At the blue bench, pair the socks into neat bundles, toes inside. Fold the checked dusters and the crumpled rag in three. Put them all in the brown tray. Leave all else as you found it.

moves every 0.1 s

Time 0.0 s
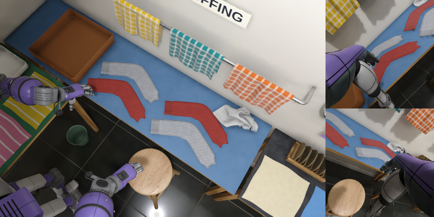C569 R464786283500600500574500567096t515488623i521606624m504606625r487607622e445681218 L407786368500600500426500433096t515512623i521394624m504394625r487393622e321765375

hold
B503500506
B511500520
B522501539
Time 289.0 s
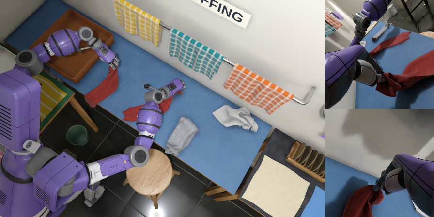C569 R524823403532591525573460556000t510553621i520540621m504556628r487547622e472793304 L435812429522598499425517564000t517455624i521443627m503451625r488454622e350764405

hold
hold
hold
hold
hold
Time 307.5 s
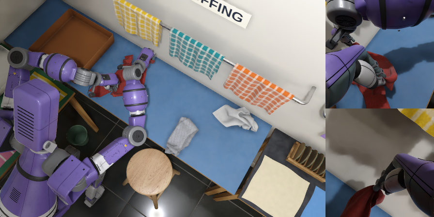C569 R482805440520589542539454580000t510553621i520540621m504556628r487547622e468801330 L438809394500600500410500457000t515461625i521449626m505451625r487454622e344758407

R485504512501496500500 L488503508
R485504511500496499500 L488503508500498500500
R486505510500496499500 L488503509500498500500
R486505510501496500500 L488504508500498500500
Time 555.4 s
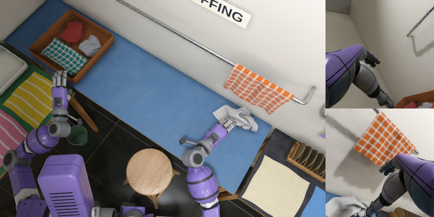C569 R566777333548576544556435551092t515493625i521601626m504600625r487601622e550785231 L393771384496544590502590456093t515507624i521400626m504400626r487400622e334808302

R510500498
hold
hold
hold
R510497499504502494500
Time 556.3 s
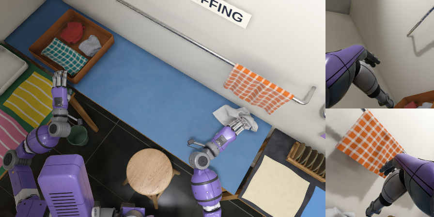C569 R579774331562561549548421539092t515493625i521601626m504600625r487601622e549787226 L393771384496544590502590456093t515507624i521400626m504400626r487400622e334808302

R526494497511503486500
R526494497511504486500
R525494497510504487500
R516496499506502492500
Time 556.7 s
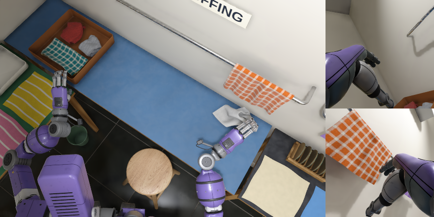C569 R590770330574541553533409524092t515493625i521601626m504600625r487601622e549788224 L393771384496544590502590456093t515507624i521400626m504400626r487400622e334808302

hold
hold
hold
R501500500502500498500
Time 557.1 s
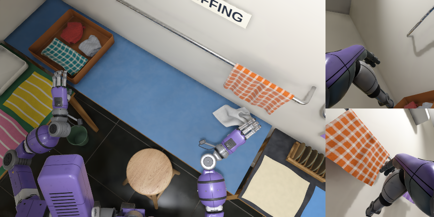C569 R592770330576538554530407522092t515493625i521601626m504600625r487601622e549788224 L393771384496544590502590456093t515507624i521400626m504400626r487400622e334808302

R502499501503500496500
R503498503505500494500
R504497504506499492500
R506498505506499491500
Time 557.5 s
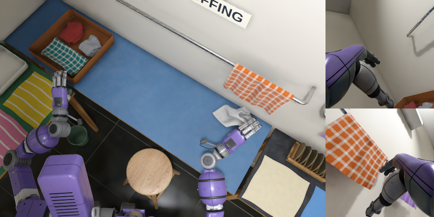C569 R593768331578528556523404516092t515493625i521601626m504600625r487601622e549788225 L393771384496544590502590456093t515507624i521400626m504400626r487400622e334808302

R507497506506499491500
R508497507507499492500
R508497507507499492500
R509497507506499491500
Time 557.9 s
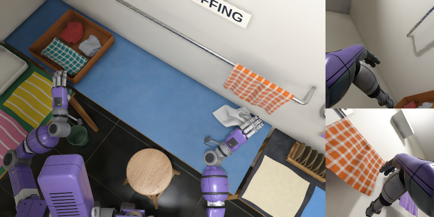C569 R596767334580513559511401507092t515493625i521601626m504600625r487601622e550788228 L393771384496544590502590456093t515507624i521400626m504400626r487400622e334808302

R510497507506499491500
R511497508507500491500
R510497509507500492500
R510497510507499492500
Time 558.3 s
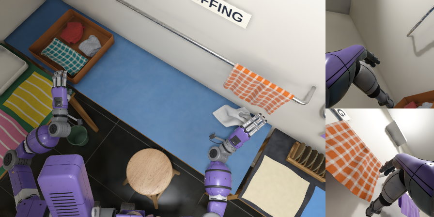C569 R601765337580497560498400498092t515493625i521601626m504600625r487601622e550787235 L393771384496544590502590456093t515507624i521400626m504400626r487400622e334808302

R512497509506499491500
R513497510506500491500
R515497511507500491500
R516497513507500492500e495497537
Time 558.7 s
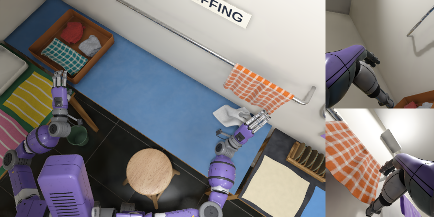C569 R606763341578481560485402488092t515493625i521601626m504600625r487601622e549787245 L393771384496544590502590456093t515507624i521400626m504400626r487400622e334807302

R517497513506500492500
R517494513506501493500
R517496513504501494500
R514494511503500496500
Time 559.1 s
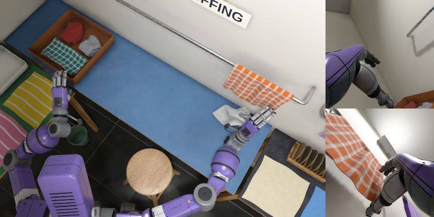C569 R613760347575468558475405481092t515493625i521601626m504600625r487601622e544788262 L393771384496544590502590456093t515507624i521400626m504400626r487400622e334807302

R510492507502500498500
R505491503
R502491501
R501494500
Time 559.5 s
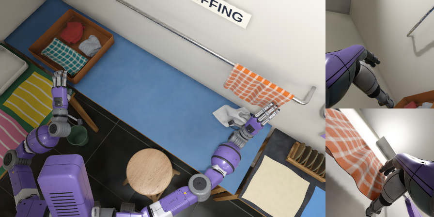C569 R615757349574466558473406479092t515493625i521601626m504600625r487601622e541788270 L393771384496544590502590456093t515507624i521400626m504400626r487400622e334807302

hold
hold
hold
Rt500503500i500497500m500496500r500497500
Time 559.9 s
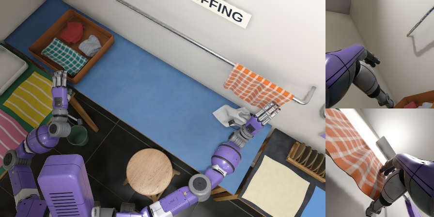C569 R615756349574466557473406479092t515493625i521601626m504600625r487601622e541788270 L393771384496544590502590456093t515507624i521400626m504400626r487400622e334808302

Rt500504500i500496500m500495500r500496500
R500501500t500504500i500496500m500495500
Rt500504500i500496500m500495500r500496500
R499501500t500504500i500496500m500495500r500496500
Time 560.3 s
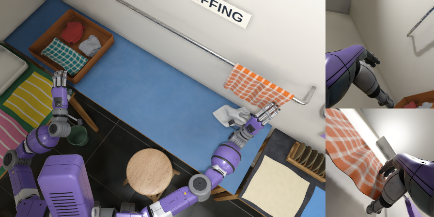C569 R615757349574466557473406479082t515498625i521595626m504595625r487597622e541788270 L393771384496544590502590456093t515507624i521400626m504400626r487400622e334808302

R499501500t500504500m500495500r500496500
R500501499t500504500i500497500m500495500r500496500
R500502499t500503500i500497500m500495500r500496500
Rt500503500i500497500m500495500r500496500
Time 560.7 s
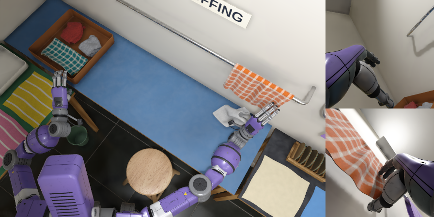C569 R615757348574466557473406479072t515503625i521591626m504588625r487592622e541788269 L393771384496544590502590456093t515507624i521400626m504400626r487400622e334808302

Rt500503500i500497500m500495500r500496500
R499501499t500503500i500497500m500495500r500496500
R499502499t500503500i500497500m500495500r500496500
Rt500503500i500496500m500495500r500495500
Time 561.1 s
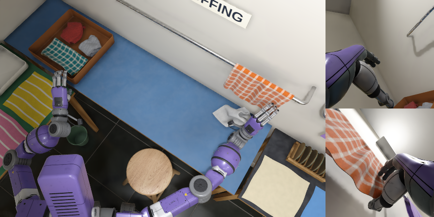C569 R615758348575466557473406479064t515506625i521587626m504582625r487587622e542788268 L393771384496544590502590456093t515507624i521400626m504400626r487400622e334808302

R500501500t500503500m500495500r500495500
Rt500504500i500496500m500495500r500495500
R500502500i500496500m500495500r500495500
Rt500504500i500496500m500495500r500495500
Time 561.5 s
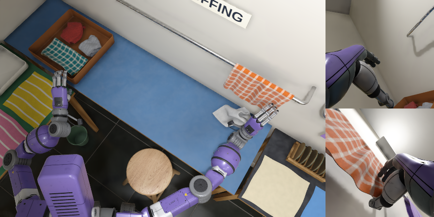C569 R615758348574466557473406479054t515510625i521583626m504576625r487581622e542788268 L393771384496544590502590456093t515507624i521400626m504400626r487400622e334808302

R499502500t500504500i500496500m500495500r500495500
Rt500504500i500495500m500495500r500495500
R499501499t500504500i500495500m500495500r500495500
Rt500504500i500495500m500495500r500494500
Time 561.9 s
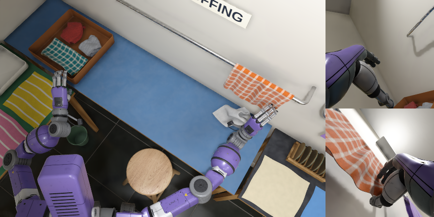C569 R615759348574466557473406479044t515515625i521577626m504570625r487574622e542788268 L393771384496544590502590456093t515507624i521400626m504400626r487400622e334808302

R500501499t500505500i500494500m500495500r500494500
R500501500t500505500i500494500m500495500r500494500
R500502500t500505500i500494500m500495500r500494500
R500502500t500506500i500494500m500495500r500494500
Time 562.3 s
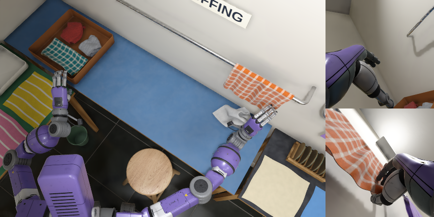C569 R615759348574466557473406479032t515520625i521570626m504564625r487567622e542789267 L393771384496544590502590456093t515507624i521400626m504400626r487400622e334808302

R500503500t500506500i500494500m500495500r500494500
R501503501t500506500i500494500m500495500r500494500
R501503501t500506500i500493500m500495500r500494500
R501503501t500506500i500493500m500495500r500494500
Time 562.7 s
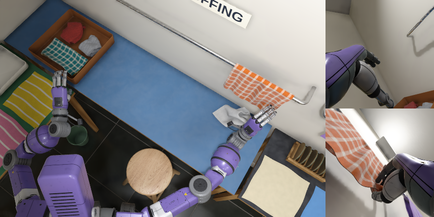C569 R615760348574466557473406479018t515527625i521563626m504558625r487559622e542789268 L393771384496544590502590456093t515507624i521400626m504400626r487400622e334808302

R501503500t500506500i500493500m500495500r500494500
R501503501t499506500i500493500m500495500r500494499
R501503501t499506500i500493500m500495500r500494499
Rt500506500i500493499m500495500r500494500
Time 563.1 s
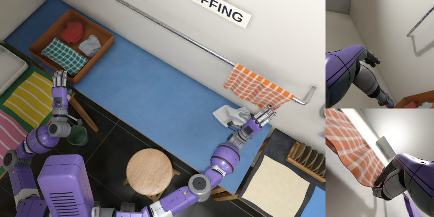C569 R615762348574466557473406479004t515534625i521554626m504551626r487552621e541790270 L393771384496544590502590456093t515507624i521400626m504400626r487400622e334808302

R500501500t500507500i500492498m500495500r500495500
Rt500507499
Rt500508499
Rt501512497i499494498m501495498
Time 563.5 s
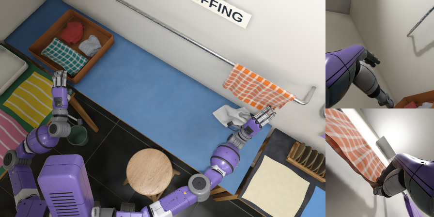C569 R615762348574466557473406479000t515537626i521550626m504549627r487547621e541790270 L393771384496544590502590456093t515507624i521400626m504400626r487400622e334808302

Rt503526490i498486494m501491495
Rt505538480i497478489m501487492
Rt506541477i499476487m501486491
Rt506540478i500476488
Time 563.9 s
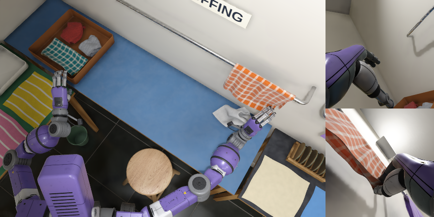C569 R615762348574466557473406479000t515539625i521550626m505550627r487547621e541790270 L393771384496544590502590456093t515507624i521400626m504400626r487400622e334808302

hold
hold
hold
hold
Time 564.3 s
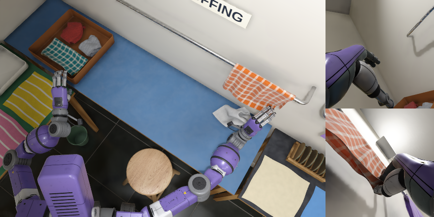C569 R615762348574466557473406479000t515539625i521550626m505550627r487547621e541790270 L393771384496544590502590456093t515507624i521400626m504400626r487400622e334808302

hold
R499500498498499502500
R497499494496498505500
R494497487493497508500
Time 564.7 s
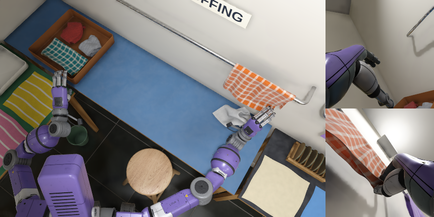C569 R615762347575470559476405481000t515539625i521550626m505550627r487547621e544788264 L393771384496544590502590456093t515507624i521400626m504400626r487400622e334808302

R491497485491496510500
R489496484490495511500
R489496484490494511500
R489495483490495511500
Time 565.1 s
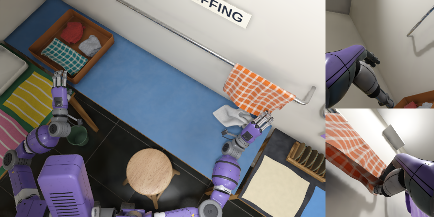C569 R611761342575487565490401491000t515539625i521550626m505549627r487547621e549786243 L393771384496544590502590456093t515507624i521400626m504400626r487400622e334808302

R489494483490495511500
R488492483489496511500
R488490482489496511500
R488489483490496510500
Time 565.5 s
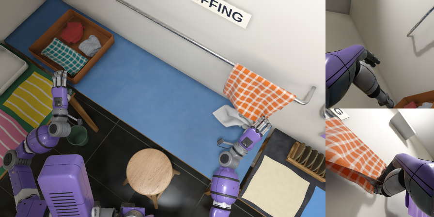C569 R606759334570512570508401508000t515539625i521550626m505549626r487547621e549788227 L393771384496544590502590456093t515507624i521400626m504400626r487400622e334808302

R490489485491497508500
R492490488492497507500
R493493491494498505500e499501490
R496496495e499502495
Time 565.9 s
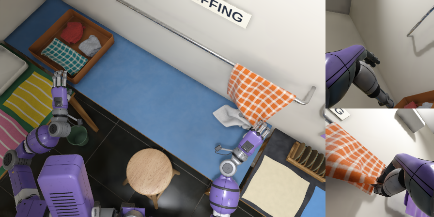C569 R602756329566526571518403519000t515539625i521550626m505549626r487547621e549789221 L393771384496544590502590456093t515507624i521400626m504400626r487400622e334808302

Re500501498
hold
hold
hold
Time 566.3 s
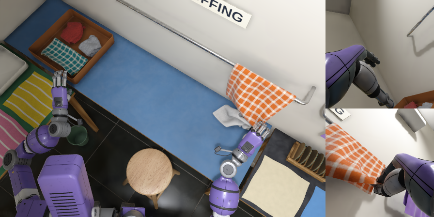C569 R601755329566527571518404520000t515539625i521550626m505549626r487547621e549789220 L393771384496544590502590456093t515507624i521400626m504400626r487400622e334808302

R499500501
R498500502 B500500499
R498500504500499500500 B500500497
R498500505 B500500496
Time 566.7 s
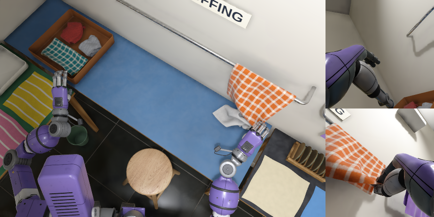C569 R601755329565527571518404520000t515539625i521550626m505549626r487547621e549789220 L393771384497544590502590456093t515507624i521400626m504400626r487400622e334808302

R497500505500499500500 B500500495
R495500507500499500500 B500500495
R494500508500498500500 B500500494
R494500509 B500500493
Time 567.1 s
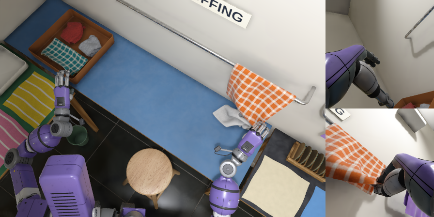C569 R601755329565527571518404520000t515539625i521550626m505549626r487547621e549788220 L396771385498544590501590456093t515507624i521400626m504400626r487400622e335808303

R493500511500498500500 B500500491
R492500512500498500500 B500500490
R491500513500498500500 B500500489
R490500514500498500500 B500500488
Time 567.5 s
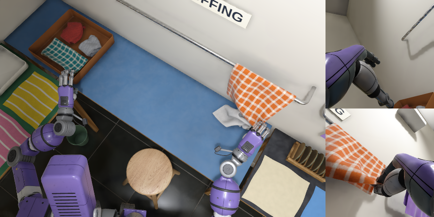C569 R601755329565527571518404520000t515539625i521550626m505549626r487547621e550787220 L400771385500544590500590456093t515507624i521400626m504400626r487400622e338808306

R489500516500497500500 B500500487
R488500517500497500500 B500500486
R487500518500497500500 B500500486
R487501519500497501500 B500500485
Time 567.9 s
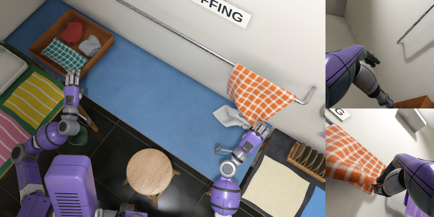C569 R601755329565527571518404520000t515539625i521550626m505549626r487547621e551786219 L408771386504544590498590456093t515507624i521400626m504400626r487400622e342808309

R487501520500497501500 B500500484
R486500521500496500500 B500500482
R485499522500496500500 B500500482
R484500523500496500500 B500500481
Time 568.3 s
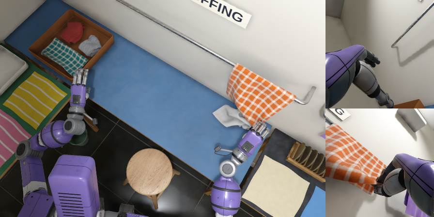C569 R601755329565527571518404520000t515539625i521550626m505549626r487547621e552785218 L415771387508544590496590456093t515507624i521400626m504400626r487400622e347808313

R483500524500496500500 B500500481
R482500525500496500500 B500500479
R482500525500496500500 B500500479
R482500526500495500500 B500500478
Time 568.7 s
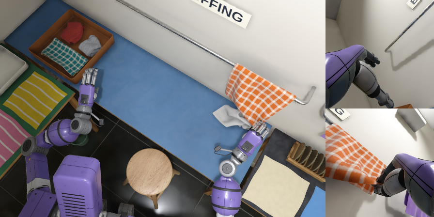C569 R601755329565527571519404520000t515539625i521550626m505549626r487547621e553784218 L425771387513544589494590457093t515507624i521400626m504400626r487400622e353808317

R481500527500495500500 B500500478
R480500528500495500500e501495520 B500500477
R480500529500496500500e501494521 B500500476
R480499529500496500500e501493520 B500500476
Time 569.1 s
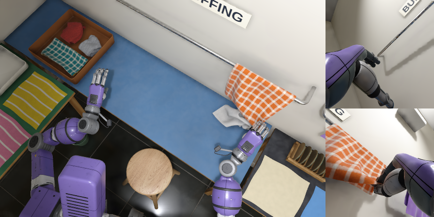C569 R601755329565527571518404520000t515539625i521550626m505549626r487547621e554782218 L438771386519544588491590457093t515507624i521400626m504400626r487400622e360807321

R480500529499495500500 B500500476
R479500529500495500500 B500500476
R478501530500495500500 B500500475
R478500531500494500500 B500500474
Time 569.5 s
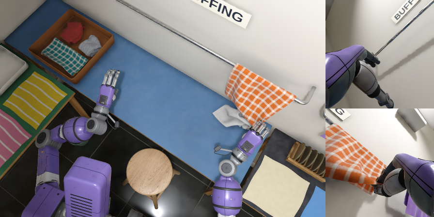C569 R601755329565527571518404520000t515539625i521550626m505549626r487547621e555780217 L451771384525544586488590458093t515507624i521400626m504400626r487400622e368807325

R478500532500494500500 B500500474
R478500531500495500500e499493523 B500500474
R477500532500495500500 B500500474
R478499531500495500500 B500500474
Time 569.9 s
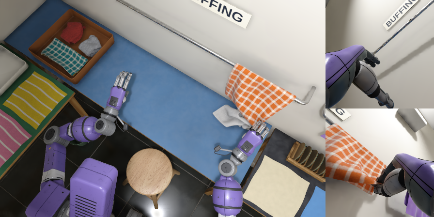C569 R601755330565527571518404520000t515539625i521550626m505549626r487547621e555778217 L462771382531544584485590459093t515507624i521400626m504400626r487400622e377808329

R477500532500494500500 B500500473
R478500531500495500500 B500500473
R477500532500495500500 B500500473
R477500532500495500500 B500500474
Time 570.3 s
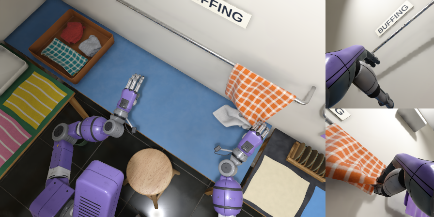C569 R601755329565527571518404520000t515539625i521550626m505549626r487547621e554778217 L475771378538544582482590460093t515507624i521400626m504400626r487400622e387808332

R478500532500494500500e496497524 B500500474
R478500532500494500500e495494523 B500500473
R478500531500495500500 B500500474
R478500531500495500500 B500500474
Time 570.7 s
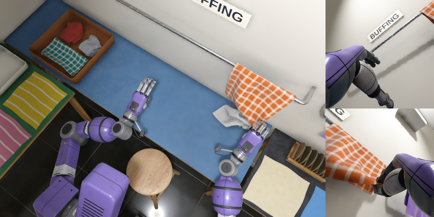C569 R601755329565527571518404520000t515539625i521550626m505549626r487547621e553776217 L490771373544544578478590462093t515507624i521400626m504400626r487400622e396807334

R478501531500495500500 B500500474
R479500530500495500500 B500500474
R478500530500495500500e494497522 B500500475
R479500529500495500500 B500500476
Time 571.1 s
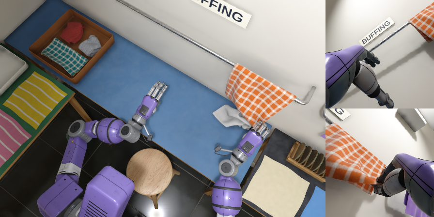C569 R601755329565527571519404520000t515539625i521550626m505549626r487547621e552777217 L500771369549544575476590464093t515507624i521400626m504400626r487400622e405807336

R479499530500495500500 B500500476
R480500529500495500500 B500500476
R481500528500495500500 B500500477
R481501527500495500500e493496519 B500500477
